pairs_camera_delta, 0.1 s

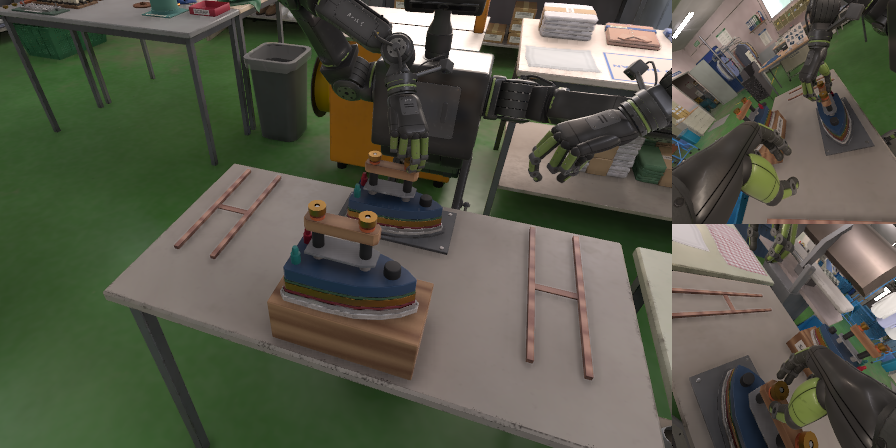R 160 -136 927, 0 77 64, 18 63 -76, 32, tips 15 23 125, 24 70 125, 6 70 125, -10 40 66, -21 39 59. L 376 -88 755, -18 69 70, 98 14 11, 32, tips 16 -23 124, 24 -70 126, 6 -70 125, -10 -40 66, -21 -39 60. Base. Camera 667, 0 -77 -64

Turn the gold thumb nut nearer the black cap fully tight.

R: position x=+1 y=+0 z=+0 rotation rx=+0.1 ry=-9.6 rz=-7.9 grip=-1 thumb thumb_x=+0 thumb_y=+0 thumb_z=+0 index index_x=+0 index_y=+0 index_z=+0 middle middle_x=+0 middle_y=+0 middle_z=+0 ring ring_x=+0 ring_y=+0 ring_z=+0 little little_x=+0 little_y=+0 little_z=+0 | L: position x=+1 y=+0 z=+0 grip=+1 thumb thumb_x=+1 thumb_y=+1 thumb_z=+1 middle middle_x=+0 middle_y=-1 middle_z=+1 ring ring_x=+0 ring_y=+0 ring_z=+0 little little_x=+0 little_y=+0 little_z=+0 | base forward=+0 left=+0 turn_left=+0.0
